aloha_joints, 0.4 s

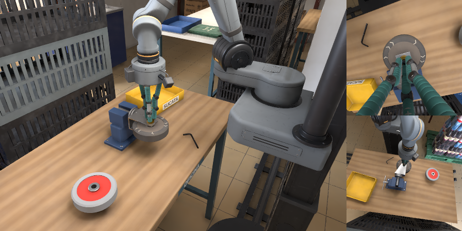R joints -3 -41 15 131 -11 40 8, 410 191 169, 0 -1 -100, -44 90 0, 11. Torso joints 871. Base. Camera -8 778 649, 41 -73 -55, -86 -50 2
[-0.044, -0.722, 0.258, 2.283, -0.187, 0.703, 0.135, 0.09, 0.871, 0.000, 0.000, 0.000]

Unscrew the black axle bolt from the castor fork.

[0.047, -0.853, 0.281, 2.239, -0.192, 0.722, -0.755, 0.05, 0.871, 0.000, 0.000, 0.000]
